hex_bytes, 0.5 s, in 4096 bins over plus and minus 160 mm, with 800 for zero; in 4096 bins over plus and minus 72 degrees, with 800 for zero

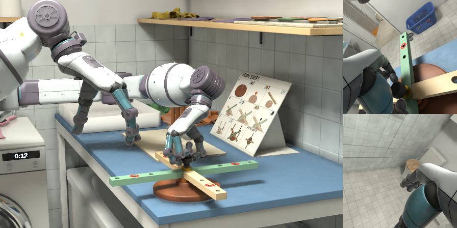R -142 257 1166, 0 100 0, 87 0 -50, 119, tips 21 -14 152, 30 130 154, 6 130 155. L 45 454 1608, 17 97 -16, 75 -2 67, 26, tips 24 -26 133, 25 -90 135, 9 -54 92. Camera 547, 0 19 98, 100 1 0

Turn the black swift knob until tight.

7FE7FF80080080080000080080080080080080080080080080E8347F56D980334EC8D800800800800800800800800800
